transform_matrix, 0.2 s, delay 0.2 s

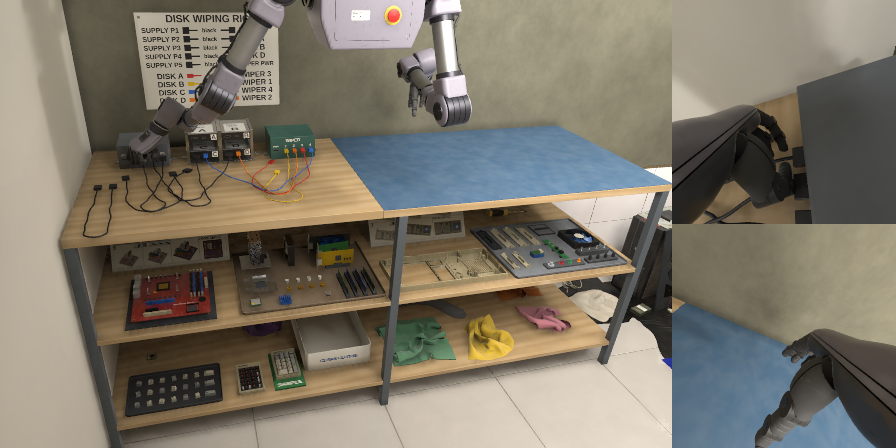R 321 -321 188, 0 0 -100, 94 -34 0, 96, tips 15 -12 123, 26 105 124, 5 106 125, -16 106 122, -40 102 103. L 351 655 28, 20 4 -98, 33 -95 3, 6, tips 15 -32 108, 22 -61 110, 5 -44 74, -11 -41 66, -27 -38 59. Base. Camera -1469 485 736, 85 -25 -47, -26 -96 3
right matrix: 0.339 0.941 0.004 0.321 0.941 -0.339 0.001 -0.321 0.002 0.004 -1.000 0.188; gripper: 0.096; thumb: 0.015 -0.012 0.123; index: 0.026 0.105 0.124; middle: 0.005 0.106 0.125; ring: -0.016 0.106 0.122; little: -0.040 0.102 0.103
left matrix: 0.924 0.325 0.203 0.351 0.324 -0.945 0.041 0.655 0.206 0.028 -0.978 0.028; gripper: 0.006; thumb: 0.015 -0.032 0.108; index: 0.022 -0.061 0.110; middle: 0.005 -0.044 0.074; ring: -0.011 -0.041 0.066; little: -0.027 -0.038 0.059
base: 0.000 0.000 0.000

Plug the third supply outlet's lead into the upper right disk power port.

right matrix: 0.339 0.941 0.004 0.321 0.941 -0.339 0.001 -0.321 0.002 0.003 -1.000 0.188
left matrix: 0.917 0.346 0.199 0.333 0.344 -0.938 0.044 0.660 0.201 0.028 -0.979 0.045; gripper: 0.005; index: 0.022 -0.060 0.110; ring: -0.011 -0.040 0.066
